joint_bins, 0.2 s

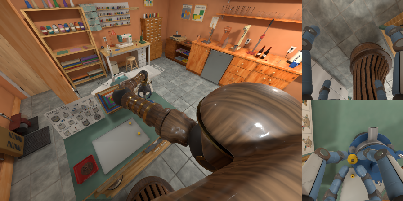R joints -16 77 100 68 -81 -76 157, 777 -458 1022, 0 0 -100, -86 52 0, 38, tips 0 -29 179, 29 0 179, 0 28 179, -28 0 178. L joints 2 -48 51 122 35 -87 150, 50 563 867, 0 0 -100, 97 23 0, 195, tips 0 110 179, 110 0 179, 0 -110 179, -110 0 179. Torso joints 545. Base. Head -36 46. Camera 100 -47 1791, 56 -41 -72, -59 -81 0

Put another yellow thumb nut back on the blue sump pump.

119 131 124 140 129 122 97 50 128 128 128 128 128 128 128 128 128 128 128 128 128 128 128 128 128 128 128 255 128 128 128 128 128 128 128 128 128 128 128 128 128 128 128 128 128 128
